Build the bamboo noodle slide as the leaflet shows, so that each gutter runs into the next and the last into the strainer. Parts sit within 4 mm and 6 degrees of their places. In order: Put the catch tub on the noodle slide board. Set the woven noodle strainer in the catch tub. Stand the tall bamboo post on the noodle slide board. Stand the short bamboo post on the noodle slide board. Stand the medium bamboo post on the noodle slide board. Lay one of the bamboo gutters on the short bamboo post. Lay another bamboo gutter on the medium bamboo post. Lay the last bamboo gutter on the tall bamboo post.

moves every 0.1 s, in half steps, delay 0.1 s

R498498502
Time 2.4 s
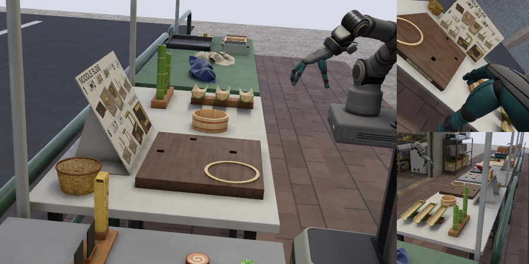C519 R592588637500600500401500513081t513490603i518589604m503590605e674559689

R488502514500498500500t500506501i500494501m500494500
R468506534498494498500t500511501i500489501m500488500
R449510555499488496500t500511501i500488501m500488500
R434514571497484495500t500512500i500489500m500488500
R431516580498480500500t500511500i500489500m500488500
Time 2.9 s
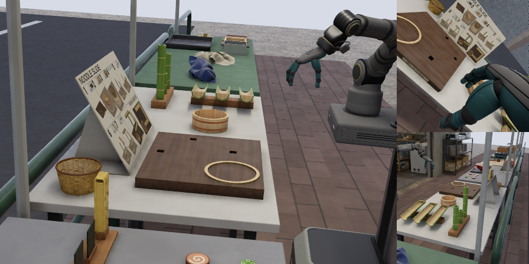C519 R586589643501600500400501509065t513500605i518578606m503578605e674557690

R432518587498476502500t500512500i500489500m500488500
R439516592497472506500t500513500i500489500m500488500
R449518595495468509500t500511500i500489500m500489500
R468516600493464519500t500505499i500497499m500498499
R492516604490456527500t501518496i500488497m500494498
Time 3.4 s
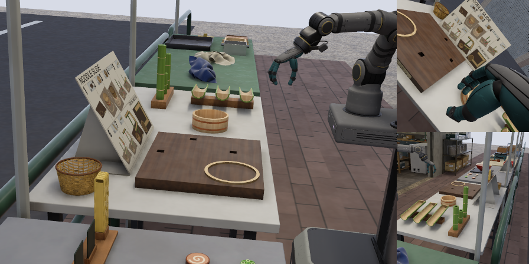C519 R574593661499600497401498489032t513517605i518561606m503561605e672548699

R506518592489458529500t500502500i500498500m500498500
R509520572490464525500t501507499i500494499m500497500
R504520553493472519500t502517495i499487497m500492499
R499516544494476515500t500496501i500502501m500500501
R499512542494478515500m500501501e482482578
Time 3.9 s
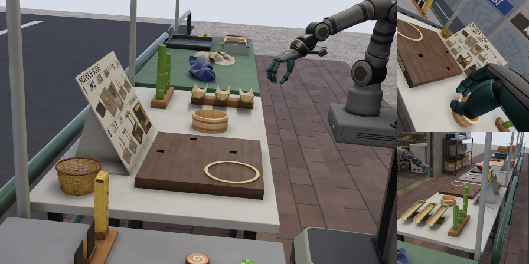C519 R574596677482598488409479464009t514531602i517550603m503556604e674534723

R491514543492478513500e475488569
R479520545494478511500
R466524549495478509500i500501500
R454526551496476510500
R437524555496476512500
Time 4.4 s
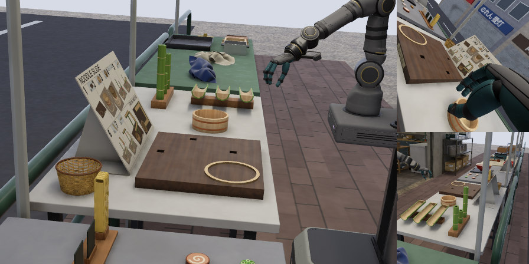C519 R571600686477595480418470451026t513520604i518558606m503558605e668531738

R421524554496474512500
R409526555498476510500
R405528552499478506500
R403530550499480504500
R406532546499480504500
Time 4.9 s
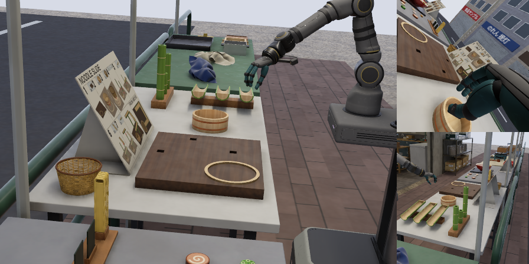C519 R552607698475593474431464437026t513520605i518558606m503558605e647536745

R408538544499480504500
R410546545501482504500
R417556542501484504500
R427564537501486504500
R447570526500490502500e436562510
